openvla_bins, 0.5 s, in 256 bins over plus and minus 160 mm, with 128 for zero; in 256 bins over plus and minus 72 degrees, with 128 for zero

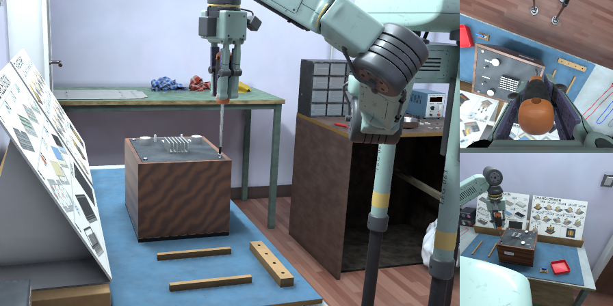R -16 -127 1082, -3 97 24, 58 21 -79, 29. Base. Camera 441, 4 -97 -24

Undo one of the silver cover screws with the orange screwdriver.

128 129 128 132 44 108 0 128 128 128
